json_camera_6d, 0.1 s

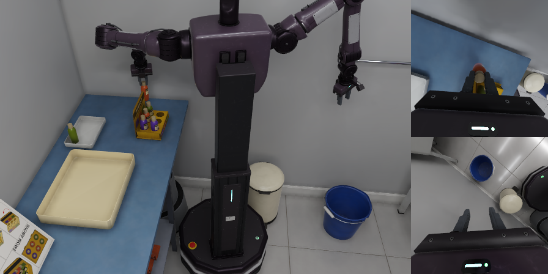R 673 -183 1811, 20 61 77, -79 56 -24, 44. L -341 -298 2046, -2 60 80, 99 -10 10, 22. Base. Camera 2109, -1 -75 -66
{"right": {"position": [0.673, -0.183, 1.811], "rotation": [0.580, 0.555, -0.596, -0.790, 0.563, -0.244], "gripper": 0.044}, "left": {"position": [-0.341, -0.298, 2.046], "rotation": [-0.139, -0.794, 0.592, 0.990, -0.097, 0.101], "gripper": 0.022}, "base": [0.000, 0.000, 0.000]}

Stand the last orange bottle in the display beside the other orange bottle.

{"right": {"position": [0.673, -0.181, 1.811], "rotation": [0.580, 0.555, -0.596, -0.789, 0.564, -0.243], "gripper": 0.044}, "left": {"position": [-0.282, -0.289, 2.038], "rotation": [-0.054, -0.803, 0.593, 0.999, -0.042, 0.034], "gripper": 0.010}, "base": [0.000, 0.000, 0.000]}
